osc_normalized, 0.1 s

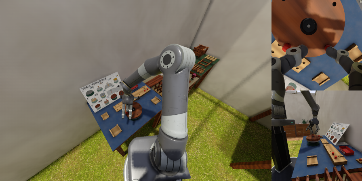R 467 177 955, -8 1 -100, -98 20 8, 36, tips 0 -30 175, 30 118 163, 0 29 178, -30 118 163. Base. Camera 18 150 1703, 66 -6 -75, -9 -100 0

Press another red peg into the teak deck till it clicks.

[0.121, -0.084, 0.000, 0.001, -0.002, -0.008, 0.50, 0.000, 0.000, 0.000, 0.000, 0.011, -0.016, 0.000, 0.000, 0.000, 0.000, 0.011, -0.016, 0.000, 0.000, 0.000]
